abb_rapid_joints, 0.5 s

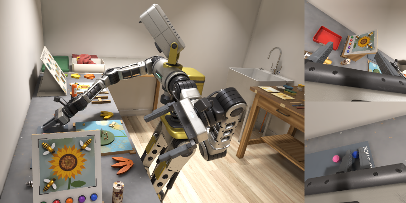R joints 73 6 -97 58 24 -47 -101, 679 -7 27, 81 8 -58, 9 -100 0, 19. L joints -8 65 80 90 -94 103 1, 300 618 352, 85 -10 -51, 14 -90 41, 110. Torso joints 432. Base. Camera 467 1085 660, -27 -88 -39, -96 25 12
T_ROB_R: MoveAbsJ [72.7,6.1,-97.2,57.7,23.6,-47.2,-100.7], vmax, fine, tool0;
T_ROB_R: g_MoveTo 18.9;
T_ROB_L: MoveAbsJ [-8.3,65.2,80.2,89.9,-94.2,103.0,1.2], vmax, fine, tool0;
T_ROB_L: g_MoveTo 110.0;
Set_torso [431.9];
Set_base [0.0,0.0,0.0];

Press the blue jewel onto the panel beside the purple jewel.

T_ROB_R: MoveAbsJ [76.0,11.8,-95.7,68.3,25.7,-54.4,-100.2], vmax, fine, tool0;
T_ROB_R: g_MoveTo 0.0;
Set_base [0.1,0.0,0.0];
